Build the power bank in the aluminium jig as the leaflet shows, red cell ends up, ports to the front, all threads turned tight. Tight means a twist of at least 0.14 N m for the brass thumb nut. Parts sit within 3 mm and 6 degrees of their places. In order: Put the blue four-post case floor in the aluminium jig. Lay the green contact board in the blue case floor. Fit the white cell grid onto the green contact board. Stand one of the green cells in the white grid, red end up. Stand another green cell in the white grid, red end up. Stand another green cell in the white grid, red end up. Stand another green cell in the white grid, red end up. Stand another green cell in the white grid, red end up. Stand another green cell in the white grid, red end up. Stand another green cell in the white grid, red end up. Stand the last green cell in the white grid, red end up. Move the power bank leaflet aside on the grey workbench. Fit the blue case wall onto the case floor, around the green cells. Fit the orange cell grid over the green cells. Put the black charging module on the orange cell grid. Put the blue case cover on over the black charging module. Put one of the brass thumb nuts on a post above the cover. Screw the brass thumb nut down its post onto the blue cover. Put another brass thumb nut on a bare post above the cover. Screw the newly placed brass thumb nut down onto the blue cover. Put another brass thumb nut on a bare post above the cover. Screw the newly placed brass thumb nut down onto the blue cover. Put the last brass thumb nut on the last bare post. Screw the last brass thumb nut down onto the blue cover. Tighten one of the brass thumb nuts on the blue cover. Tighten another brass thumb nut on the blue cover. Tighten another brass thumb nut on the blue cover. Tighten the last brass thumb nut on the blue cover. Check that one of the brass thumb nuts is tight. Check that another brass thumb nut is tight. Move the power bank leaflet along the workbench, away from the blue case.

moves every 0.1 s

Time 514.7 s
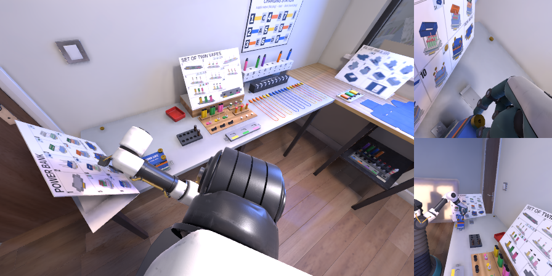C548 R428637342500600501429500571004t507533624i522559625m507545571r490542563l478540557e505632296 E431547

Rt513514495i495488495
Rt512515495
Rt511516495
Rt505498500i497504500
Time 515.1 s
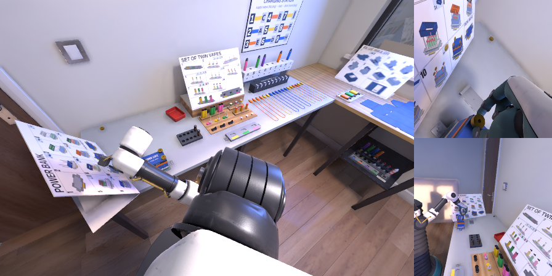C548 R428637342500600501429500571007t512531625i517560625m507545571r490542563l478540557e505632296 E431547

Rt504495500i498507500
Rt502495500i499506500
Rt495497500i505503500
Rt488502500i511498500
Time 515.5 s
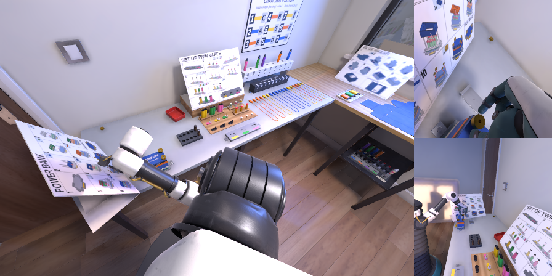C548 R428637342500600501429500571015t512526625i518566625m507545571r490542563l478540557e505632296 E431547

Rt485506500i514494500
Rt489508500i510492500
Rt498510500i502491499
Rt507513499i495488497
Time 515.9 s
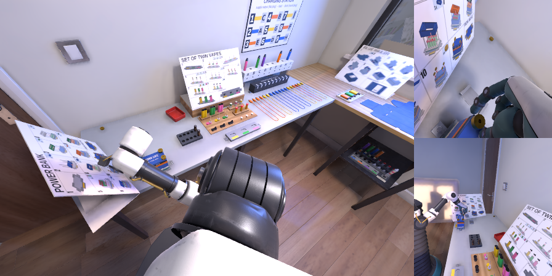C548 R428637342500600501429500571003t500533625i530558625m507545571r490542563l478540557e505632296 E431547

Rt512515498i492486495
Rt513508499i494490497
Ri495491497
Rt513508498i496491496
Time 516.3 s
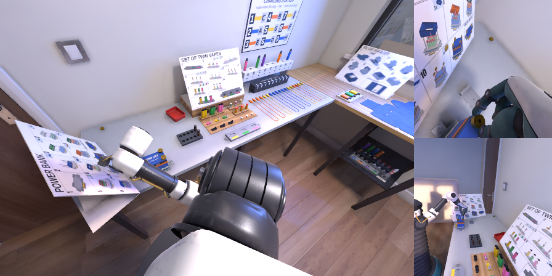C548 R428637342500600501429500571000t504535625i525557626m507545571r490542563l478540557e505632296 E431547

Rt513510497i496490495
Rt513511496i495490495
Rt513512496i494489495
Rt514513495
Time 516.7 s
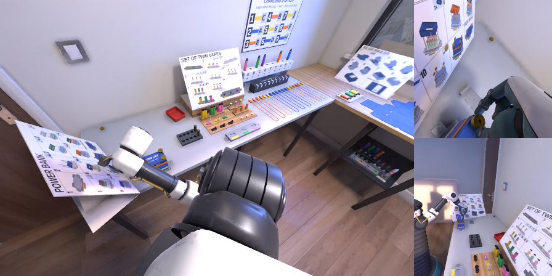C548 R428637342500600501429500571004t507533624i521559625m507545571r490542563l478540557e505632296 E431547

Ri497487495
Ri499487495
Rt505499500i497503500
Rt504496500i498506500
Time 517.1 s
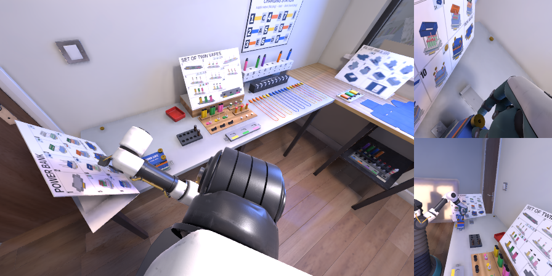C548 R428637342500600501429500571009t513530625i516562625m507545571r490542563l478540557e505632296 E431547

Rt503495500i499506500
Rt498497500i503504500
Rt490500500i509500500
Rt485505500i513496500
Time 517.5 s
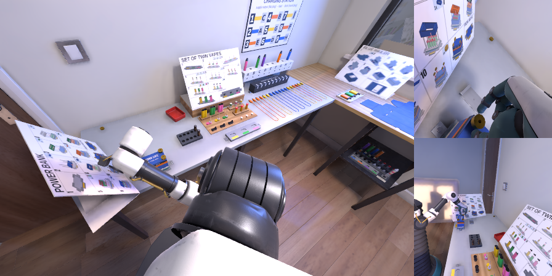C548 R428637342500600501429500571014t510527625i521566625m507545571r490542563l478540557e505632296 E431547

Rt486508500i512493500
Rt494509500i506492500
Rt504512499i498489498
Rt512514498i493486496
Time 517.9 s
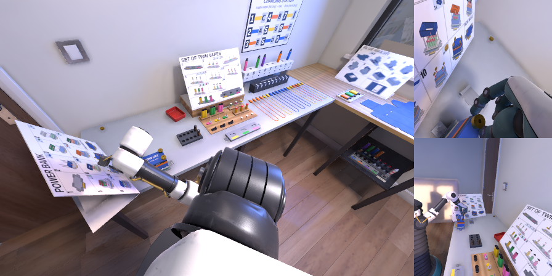C548 R428637342500600501429500571000t501536625i529557625m507545571r490542563l478540557e505632296 E431547

Rt514509499i493489496
hold
Rt512508498
Rt513509498i495491496
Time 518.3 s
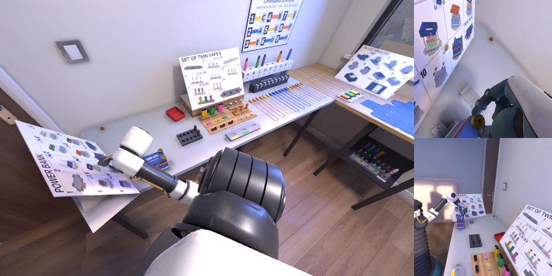C548 R428637342500600501429500571000t504536625i526556625m507545571r490542563l478540557e505632296 E431547

Rt513510497i494490495
Rt514511496
Ri495489495
Rt513514495
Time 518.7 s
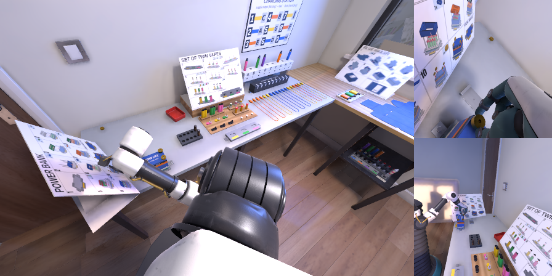C548 R428637342500600501429500571005t508532624i519559625m507545571r490542563l478540557e505632296 E431547

Rt513515495
Rt507499500i497502500
Rt506497500i497505500
Rt505495500i498506500
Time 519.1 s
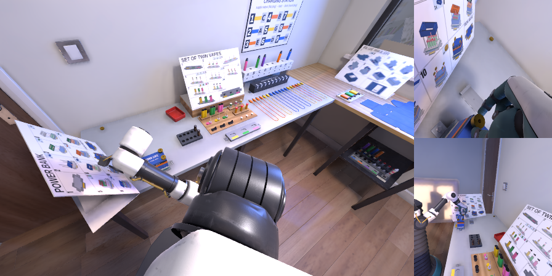C548 R428637342500600501429500571010t515529625i515563625m507545571r490542563l478540557e505632296 E431547

Rt500496500i500505500
Rt493499500i506502500
Rt487503500i512497500
Rt486507500i514493500
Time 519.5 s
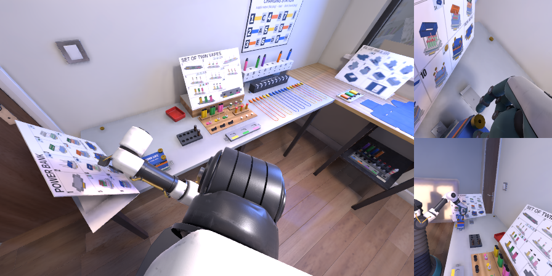C548 R428637342500600501429500571012t506528625i524565625m507545571r490542563l478540557e505632296 E431547

Rt491508500i509492500
Rt500510500i501490499
Rt508513499i494487497
Rt512514498i492486495
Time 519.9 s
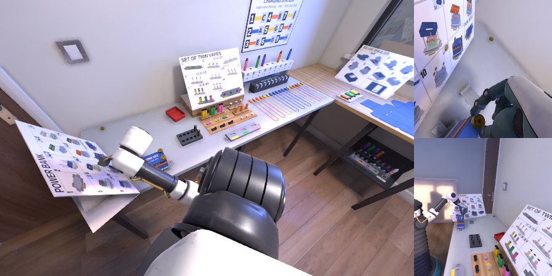C548 R428637342500600501429500571000t503537625i528555625m507545571r490542563l478540557e505632296 E431547

Rt512508499i494491496
Rt512508498
R500499499t513508498i495491496
Rt513510497i495491495
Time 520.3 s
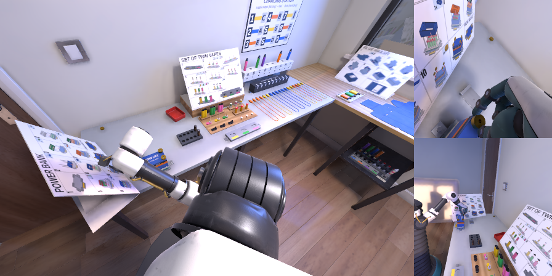C548 R428637342500600501429500571001t504535624i525557625m507545571r490542563l478540557e505632296 E431547

Rt514511496i495490495
Ri495489495
Rt514513495
Ri496488495
